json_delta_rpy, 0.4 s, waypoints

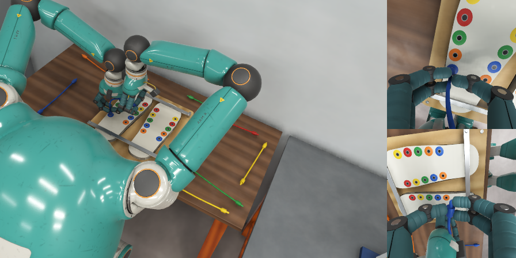R 364 -12 936, 1 2 -100, -100 6 0, 6, tips 0 -14 129, 12 9 130, -12 9 130. L 387 97 833, -3 10 -99, 23 -97 -10, 0, tips 0 9 130, 12 -8 130, -12 -8 130. Base. Camera -280 -398 1752, 62 17 -76, 43 -89 15

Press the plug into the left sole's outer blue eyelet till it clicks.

{"right": {"position": {"x": -0.2, "y": 0.7, "z": 0.0}, "grip": 0.00, "thumb": {"thumb_x": 0.0, "thumb_y": 5.4, "thumb_z": -2.6}, "index": {"index_x": 0.0, "index_y": -4.7, "index_z": -2.6}, "middle": {"middle_x": 0.0, "middle_y": -5.2, "middle_z": -2.6}}, "left": {"position": {"x": 0.0, "y": 0.3, "z": -5.0}, "rotation": {"roll": 0.5, "pitch": -0.2, "yaw": 0.0}, "thumb": {"thumb_x": 0.0, "thumb_y": -6.0, "thumb_z": 0.2}, "index": {"index_x": 0.0, "index_y": 8.1, "index_z": 0.2}, "middle": {"middle_x": 0.0, "middle_y": 7.4, "middle_z": 0.1}}, "base": {"forward": -0.2, "left": 0.2, "turn_left": 0.0}}
